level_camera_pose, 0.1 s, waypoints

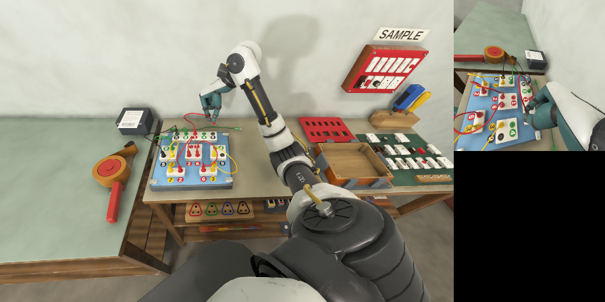R -36 391 475, 0 96 -30, -88 14 45, 0, tips 15 37 125, 16 54 126, 7 44 65, -10 42 59, -22 41 53. Base. Head -38 46. Camera 578, 4 77 64, 100 -5 0
R491598369500596470412514545000t500500500i500500500m500500500r500500500l500500500 B500500500 E500500

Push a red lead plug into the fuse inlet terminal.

R485599368495592462408510537000t501509497i501492497r500499500l501500501 E501500
